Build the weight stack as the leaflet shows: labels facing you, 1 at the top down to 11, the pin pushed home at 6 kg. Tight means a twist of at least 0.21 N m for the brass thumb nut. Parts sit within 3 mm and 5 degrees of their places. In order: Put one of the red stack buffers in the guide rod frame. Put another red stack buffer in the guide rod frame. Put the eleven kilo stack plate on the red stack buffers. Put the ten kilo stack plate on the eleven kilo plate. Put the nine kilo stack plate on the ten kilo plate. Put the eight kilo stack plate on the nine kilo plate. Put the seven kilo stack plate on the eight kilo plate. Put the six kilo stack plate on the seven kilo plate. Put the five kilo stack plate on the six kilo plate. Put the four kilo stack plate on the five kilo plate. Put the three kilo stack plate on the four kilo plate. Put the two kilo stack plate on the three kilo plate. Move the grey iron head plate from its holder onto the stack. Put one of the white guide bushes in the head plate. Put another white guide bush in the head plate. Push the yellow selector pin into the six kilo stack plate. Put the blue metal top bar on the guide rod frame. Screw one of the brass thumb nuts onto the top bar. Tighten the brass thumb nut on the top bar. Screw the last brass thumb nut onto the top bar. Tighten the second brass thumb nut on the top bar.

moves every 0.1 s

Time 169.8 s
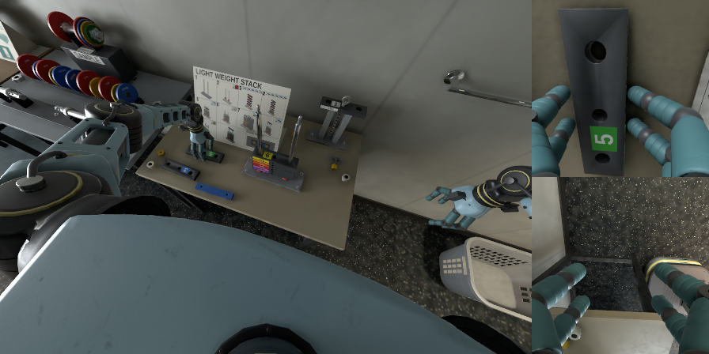C563 R631637288500600500472500404065t519460631i519540631m481540631r481459631e618565214 L423673373498600494531507595051t519513631i519446631m481446631r481514631e413573316

Lt500495500i500505500m500504500r500495500
Lt500499500i500505500m500505500r500495500
Lt500499499i500501500m500501500r500499499
Lt500488494i500521501m500520501r500483491
Lt500476487i500542496m500541496r500467479
L500498499t500470480i500557486m500556487r500458466
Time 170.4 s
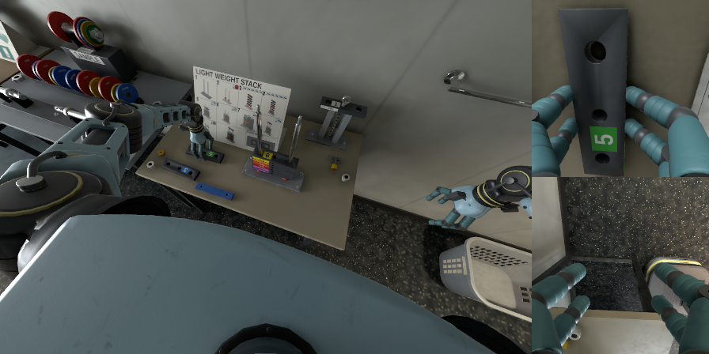C563 R631637288500600500472500404065t519460631i519540631m481540631r481459631e618565214 L423673373498600494531507595044t519510630i519450631m481450632r481510630e413573315

L500490499i500555486r500460467
L500481499i500555486r500460468
L500472500500503500500t500472482
L500468499500508500500
